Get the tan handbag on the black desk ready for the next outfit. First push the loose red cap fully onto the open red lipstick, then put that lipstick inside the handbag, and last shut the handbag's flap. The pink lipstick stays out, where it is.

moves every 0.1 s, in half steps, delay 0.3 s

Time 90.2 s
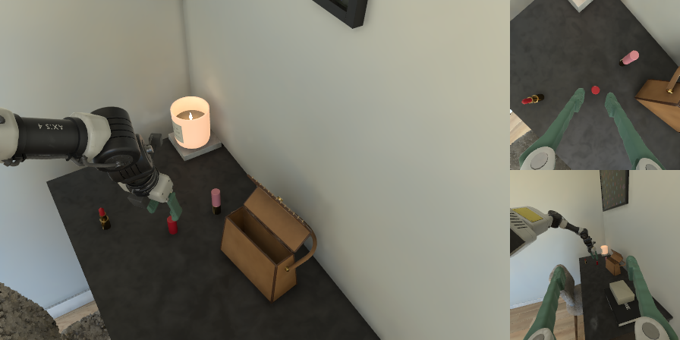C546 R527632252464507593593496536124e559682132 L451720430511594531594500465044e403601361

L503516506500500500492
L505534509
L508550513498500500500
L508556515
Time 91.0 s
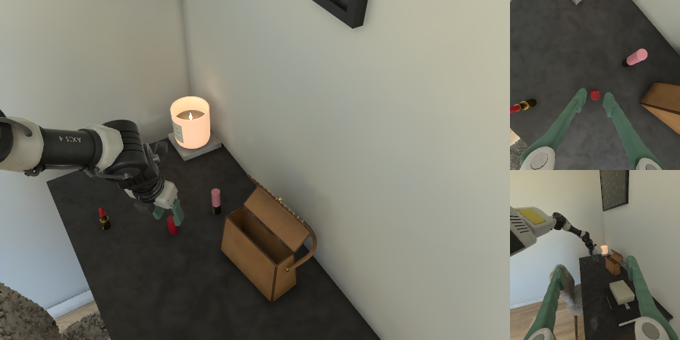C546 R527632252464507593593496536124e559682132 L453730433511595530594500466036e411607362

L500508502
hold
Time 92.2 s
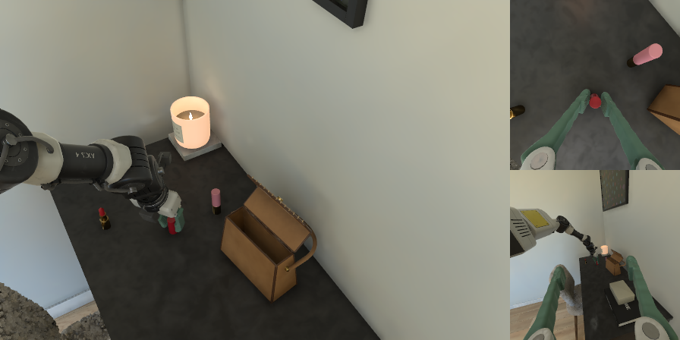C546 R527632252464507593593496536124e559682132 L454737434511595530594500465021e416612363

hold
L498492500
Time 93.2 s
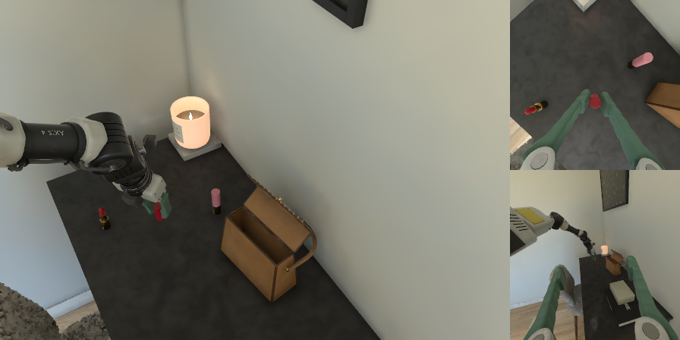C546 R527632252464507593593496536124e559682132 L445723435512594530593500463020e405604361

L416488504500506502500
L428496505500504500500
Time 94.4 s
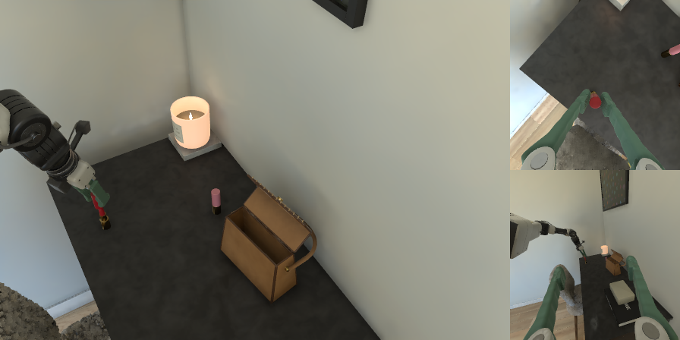C546 R527632252464507593593496536124e559682132 L412718436515595529590500456020e373613352

hold
hold
hold
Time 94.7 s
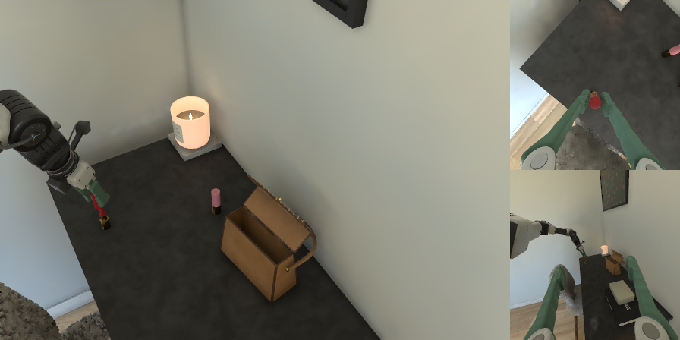C546 R527632252464507593593496536124e559682132 L412718436515595529590500456020e373613352

L500504500
L502508500
L502514500
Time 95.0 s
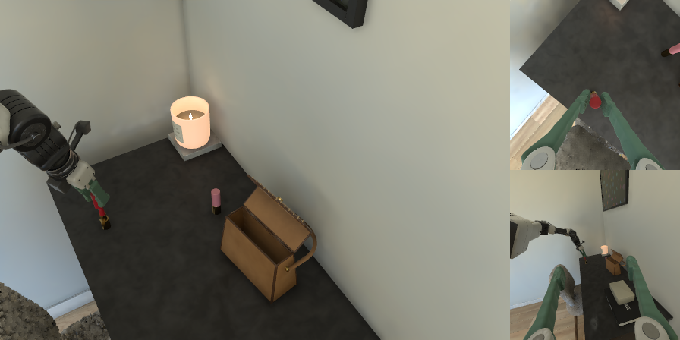C546 R527632252464507593593496536124e559682132 L412718436515595529589500455020e373613352

L500518500
L500516500
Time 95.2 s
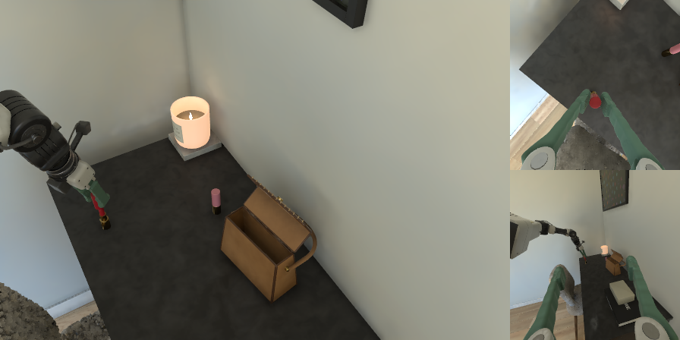C546 R527632252464507593593496536124e559682132 L412718436515595529589500455020e373613352

L500516500
L500514500
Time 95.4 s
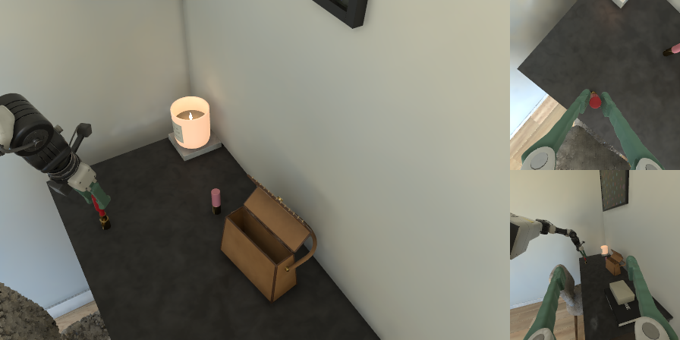C546 R527632252464507593593496536124e559682132 L412720436515595529589500455020e374611353

L502512500
L502512500
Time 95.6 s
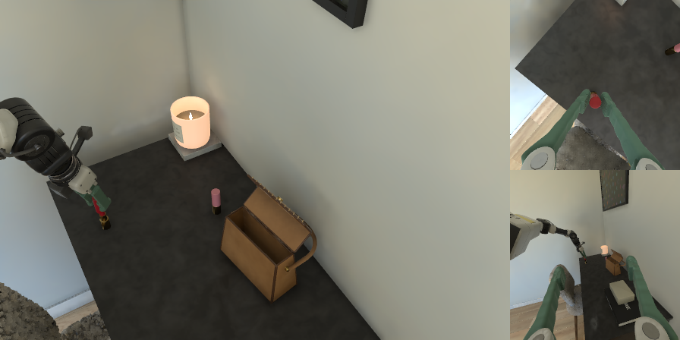C546 R527632252464507593593496536124e559682132 L412722436515595529589500455020e376610353

L500510500
L498510500
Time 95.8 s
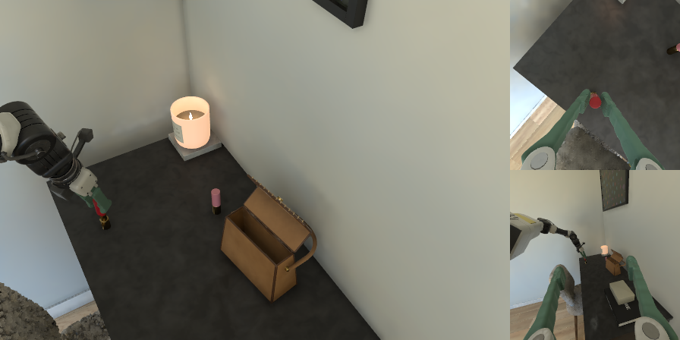C546 R527632252464507593593496536124e559682132 L412723436515595529589500455020e377610354

L500510500
L500508500
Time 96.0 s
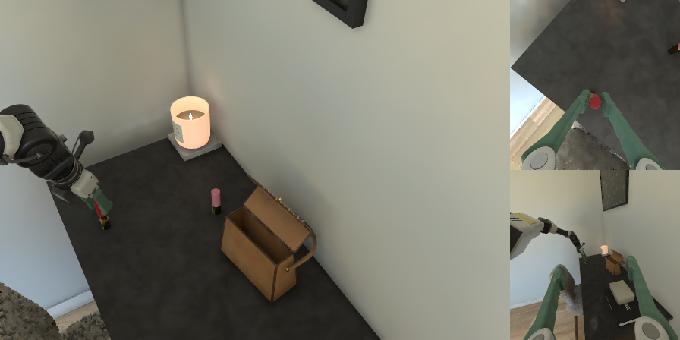C546 R527632252464507593593496536124e559682132 L412725436515595529589500455020e378609354

hold
hold
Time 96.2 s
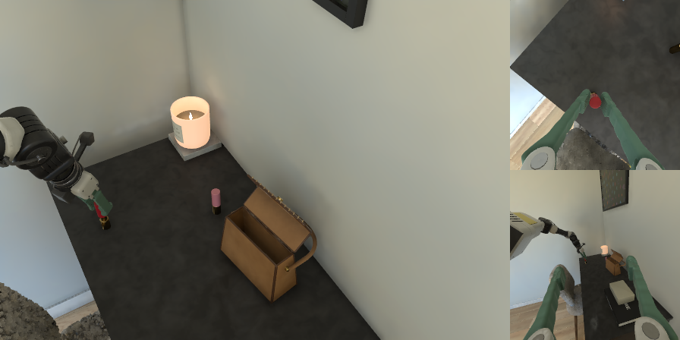C546 R527632252464507593593496536124e559682132 L412726436515595529589500455020e379609355

hold
L500504500
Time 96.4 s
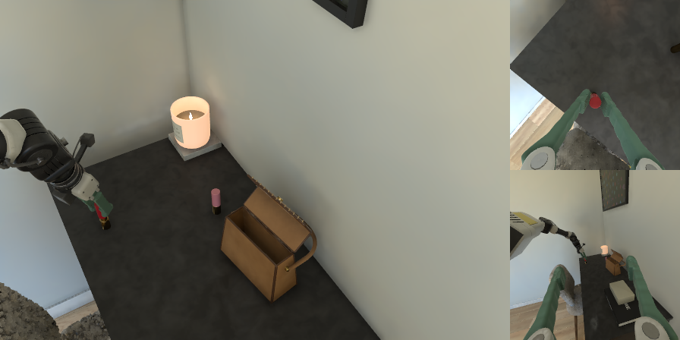C546 R527632252464507593593496536124e559682132 L412727436515595529589500455020e379609355

L500510500
L500514500
L500518502
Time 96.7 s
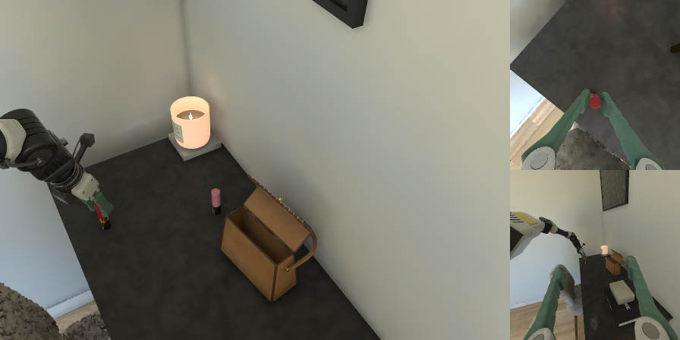C546 R527632252464507593593496536124e559682132 L412726436515595529589500455020e379609355

L500520502
L500520500
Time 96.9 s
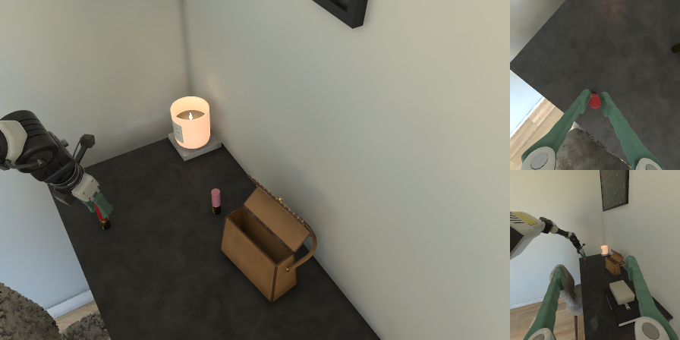C546 R527632252464507593593496536124e559682132 L412728436515595529589500455020e380609355

L498526498
L498530498
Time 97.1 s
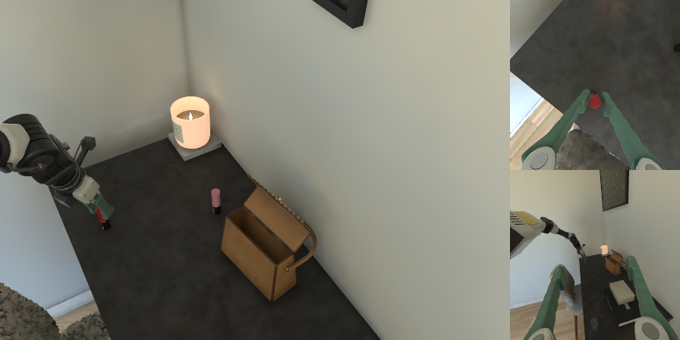C546 R527632252464507593593496536124e559682132 L412729436515595529589500455020e382609356

hold
hold
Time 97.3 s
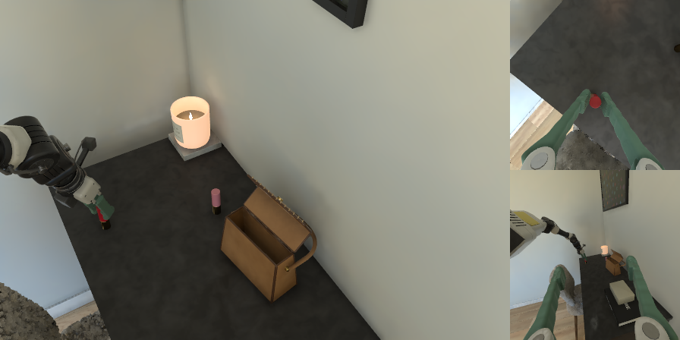C546 R527632251464507593593496536124e559682132 L412729437515594530589500455020e383610356

hold
hold
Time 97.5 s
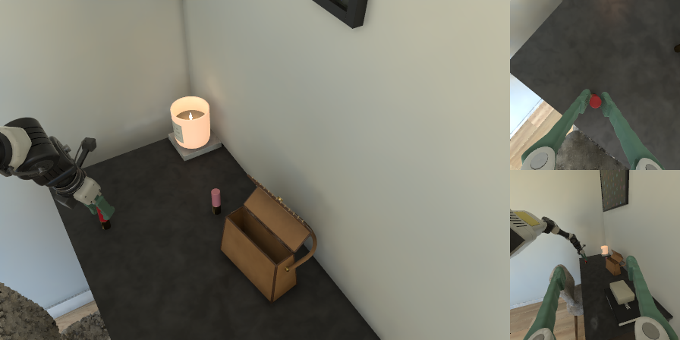C546 R527632251464506593593496536124e559682132 L412730437515594530589500455020e383610357

L498512498
L500498498
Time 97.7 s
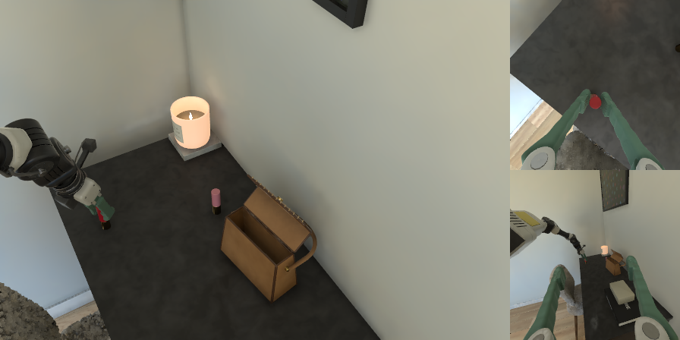C546 R527632251464507593593496536124e559682132 L412730437515594530589500455020e383610357

L507472495e468504488
L515444492e453514481
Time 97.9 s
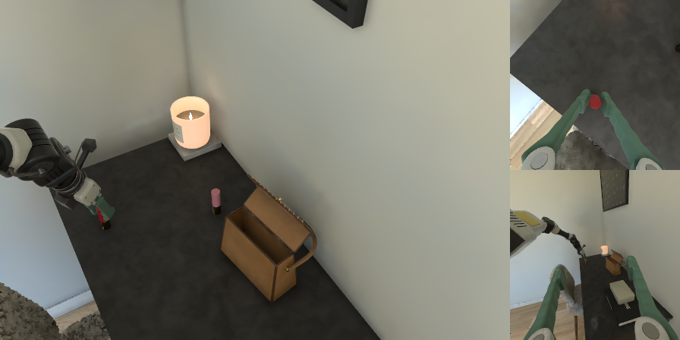C546 R527632251464507593593496536124e559682132 L412730437515594530589500455020e383610357

L528426484500504500500e455518481
L544420481500508502500e470514485
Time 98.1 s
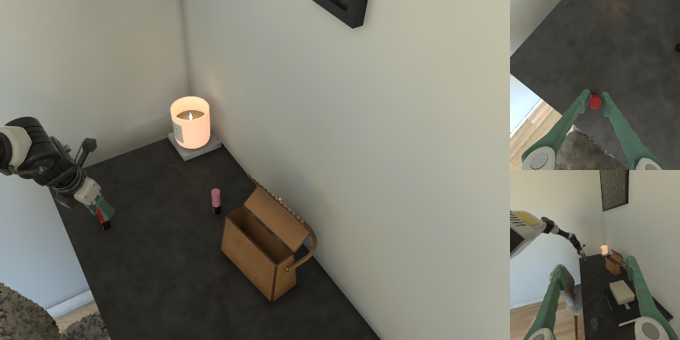C546 R527632252464507593593496536124e559682132 L413730437515595529589500455020e382610356

L562424476500510502500
L575432473498512502500
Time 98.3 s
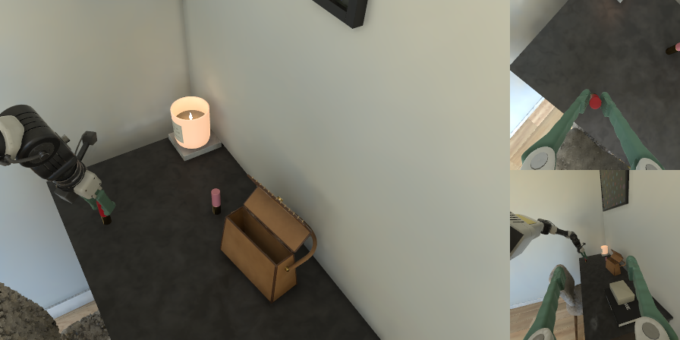C546 R527632252464507593593496536124e559682132 L415723436515594529589500455020e377611354

L585440468500514502500
L590450465500514502500
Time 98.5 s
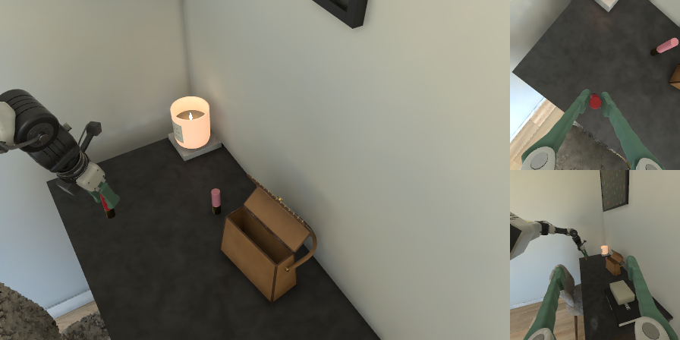C546 R527632252464507593593496536124e559682132 L420714433516594529588500452020e373613352

L594460464500512500500
L596466464500512500500
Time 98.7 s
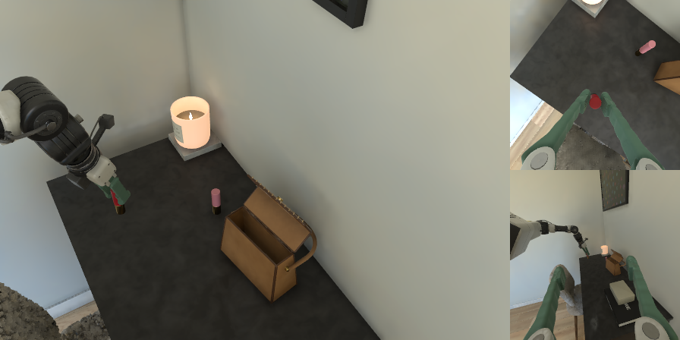C546 R527632252464507593593496536124e559682132 L429707430516594529585501448020e373613352

L596474464500514500500
L598478462500514500500
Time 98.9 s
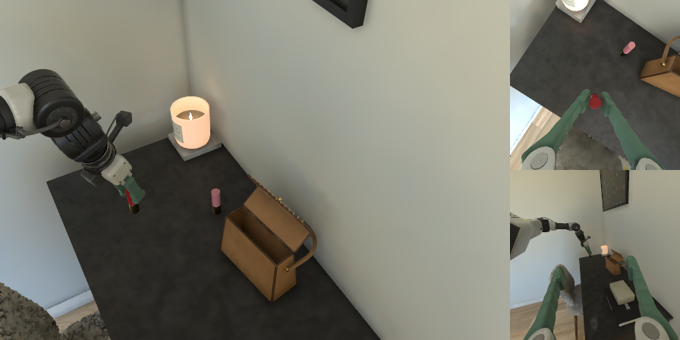C546 R527632252464507593593496536124e559682132 L439702426517594528583502444020e376608354

L600480462500514500500
L600484462500514500500
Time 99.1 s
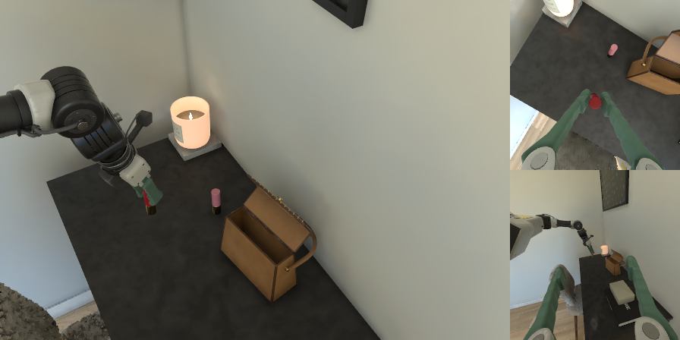C546 R527632252464507593593496536124e559682132 L450698423518594528580503440020e381603355

L600488462500514500500
L598492464500512500500
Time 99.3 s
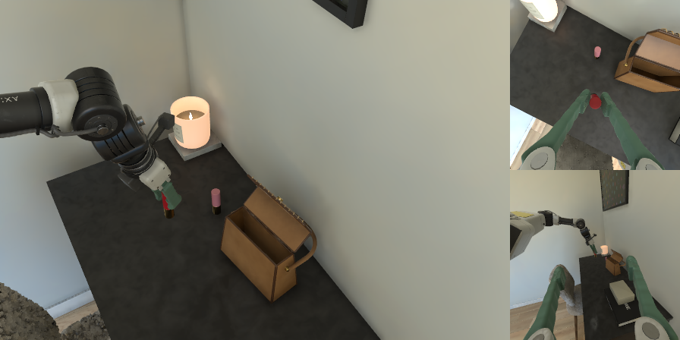C546 R527632252465507593593496536124e559682132 L460696418519594527577503436020e388597357

L592496465500512500500
L583498468502512500500
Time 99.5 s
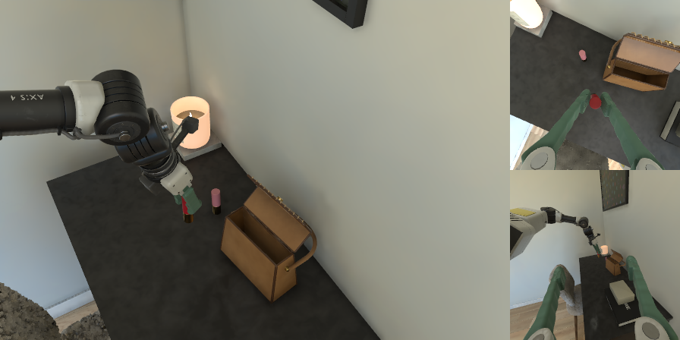C546 R527632252465507593593496536124e559682132 L472694414520594526573504432020e396593358

L569498474502508500500
L554500479500504500500
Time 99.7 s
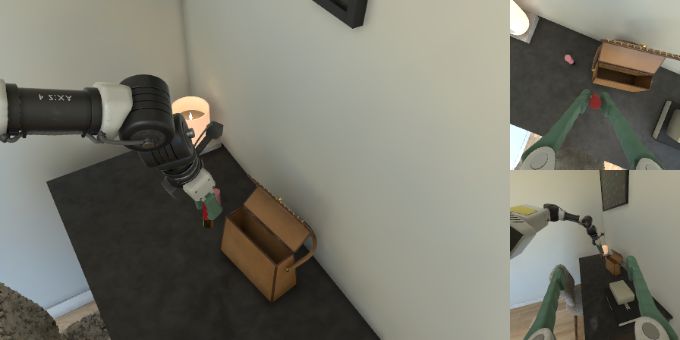C546 R527632252465507593593496536124e559682132 L482694410521595525570504429020e405589359

L537502486
L523500493
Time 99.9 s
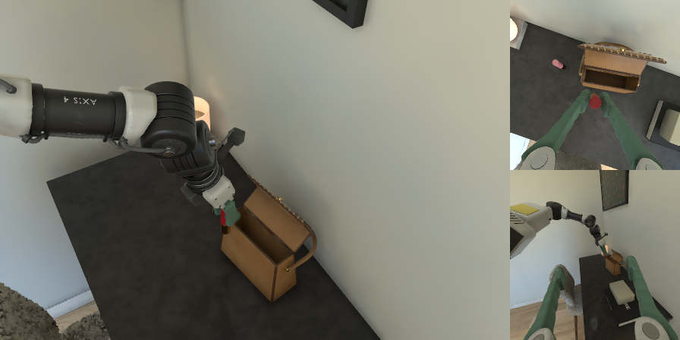C546 R527632252465507593593496536124e559682132 L491694407521594525567505426020e413587359

L514500496
hold
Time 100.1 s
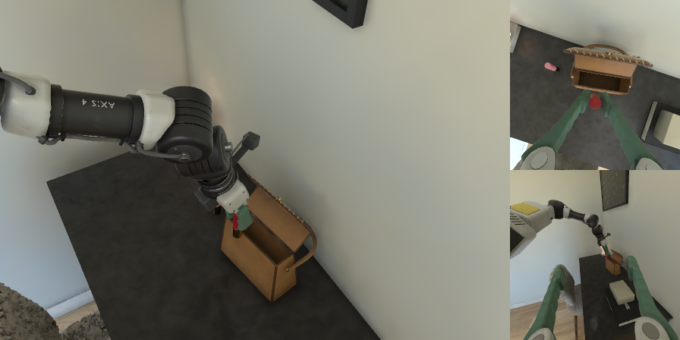C546 R527632252465507593593496536124e559682132 L496694405521594525566505425020e419586359

L500498500500502500500
hold
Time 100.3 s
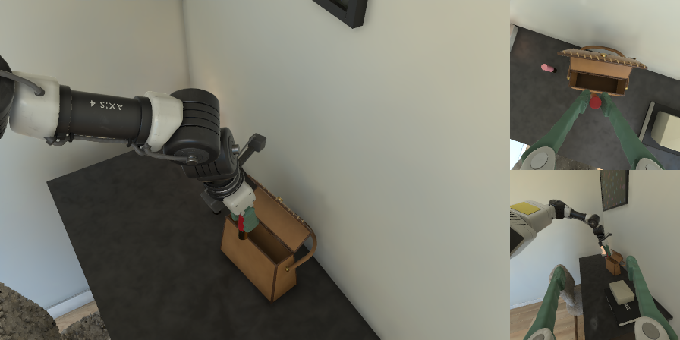C546 R527632252464507593593496536124e559682132 L499694404521594525566505425020e421586359

L500500500
hold
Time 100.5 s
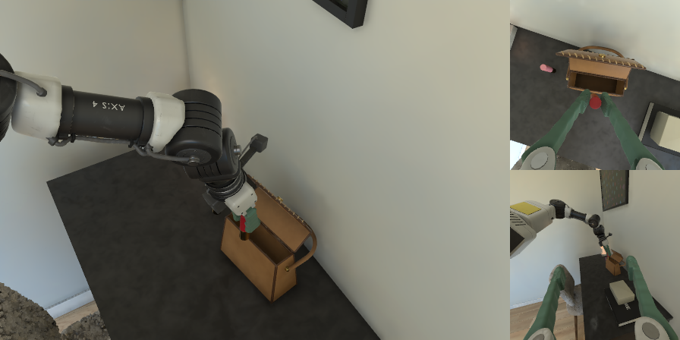C546 R527632252464507593593496536124e559682132 L499694404521594525566505425020e422586359

hold
hold
L507500505
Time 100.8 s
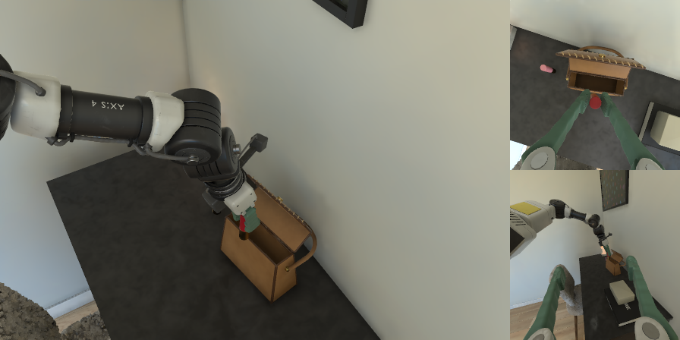C546 R527632252464507593593496536124e559682132 L499694404522594525566505425020e422586359

L514502512
L523508521498498502500
L527514525497498504500
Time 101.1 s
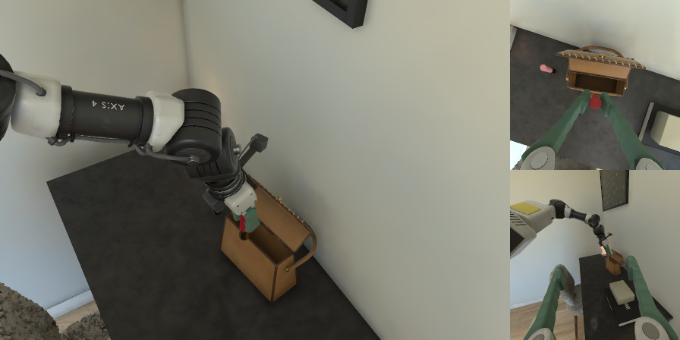C546 R527632252464507593593496536124e559682132 L499694404521594525566505425020e422586359

L525524521497500504500
L516538512497500504500
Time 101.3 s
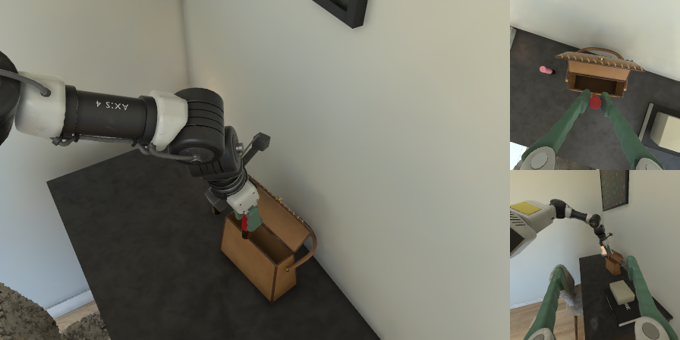C546 R527632252464507593593496536124e559682132 L500694406522594525566505425020e424586359

L502548504497500504500
L496554498497498504500
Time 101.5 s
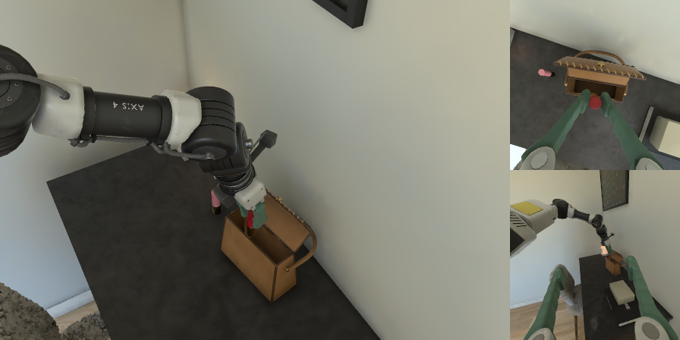C546 R527632252465507593593496536124e559682132 L503695408520595523566505425020e430587358

L496556497497498504500e524538501
L498554498495500507500e527538503
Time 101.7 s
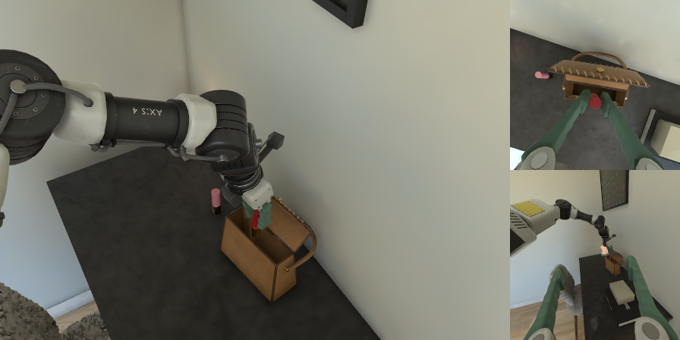C546 R527632252465507593593496536124e559682132 L505699410518596521566504425020e435589358

L500550500495500505500
L502546502497500504500
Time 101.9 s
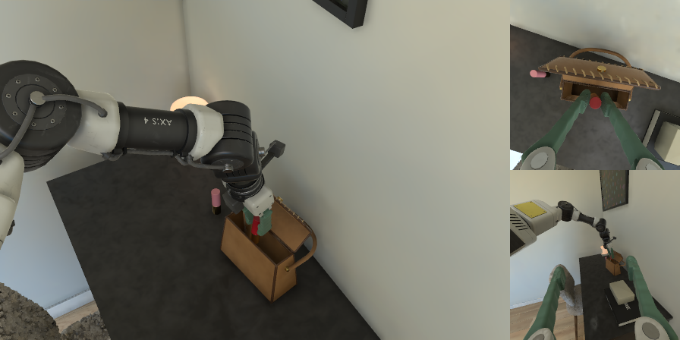C546 R527632252465507593593496536124e559682132 L505705410516597520566505425020e438592358

L504540503497500504500
L504542502497500504500
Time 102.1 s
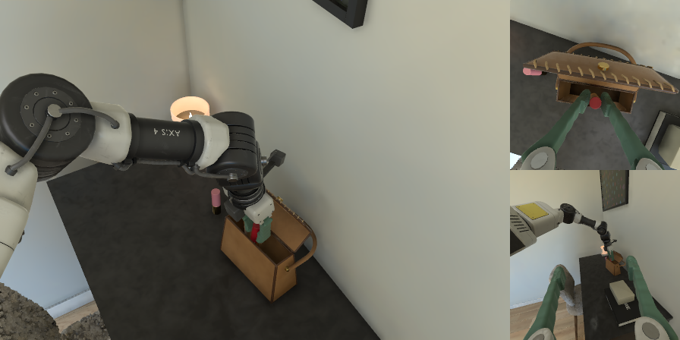C546 R527632252465507593593496536124e559682132 L505711409514597518566505425020e441597358

L502538504498500504500
L502532504498500502500
